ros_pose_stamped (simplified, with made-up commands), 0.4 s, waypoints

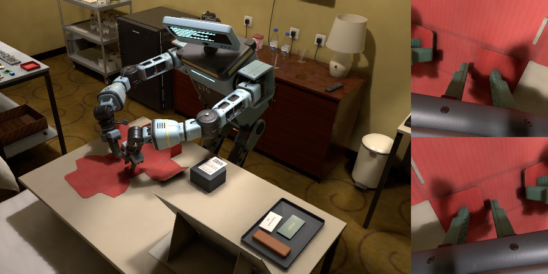R 648 -72 29, 0 36 -93, 1 93 36, 35. L 648 41 29, 0 -36 -93, -2 93 -36, 35. Base. Camera 1335 1268 1109, -57 -60 -56, -74 67 3
right_pose: {position: {x: 0.6475, y: -0.0716, z: 0.0288}, orientation: {x: -0.005, y: -0.983, z: -0.185, w: 0.002}}
right_gripper: {position: 0.0347}
left_pose: {position: {x: 0.6483, y: 0.0414, z: 0.0285}, orientation: {x: 0.008, y: -0.983, z: 0.185, w: 0.002}}
left_gripper: {position: 0.0350}
base: {forward: 0.0000, left: 0.0000, turn_left: 0.000}

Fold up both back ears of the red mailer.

right_pose: {position: {x: 0.6470, y: -0.0722, z: 0.0644}, orientation: {x: -0.004, y: -0.986, z: -0.167, w: 0.000}}
right_gripper: {position: 0.0346}
left_pose: {position: {x: 0.6438, y: 0.0645, z: 0.0977}, orientation: {x: 0.007, y: -0.992, z: 0.123, w: -0.002}}
base: {forward: 0.0000, left: 0.0001, turn_left: 0.000}
